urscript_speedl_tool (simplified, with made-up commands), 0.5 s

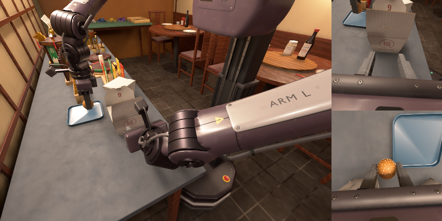R -314 361 504, -10 100 -2, -48 -3 88, 38. L -86 341 348, -42 47 78, 88 0 48, 46. Base. Camera 1237, 1 61 79, 100 -2 0

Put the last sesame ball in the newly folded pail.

right: speedl(in_tool([-0.128, -0.147, -0.059, -0.03, -0.11, 0.00]), a=5)
right: rq_move(172)
left: speedl(in_tool([0.000, 0.000, -0.001, 0.00, 0.00, 0.00]), a=5)
left: rq_move(148)
set_base([0.000, 0.000, 0.000])
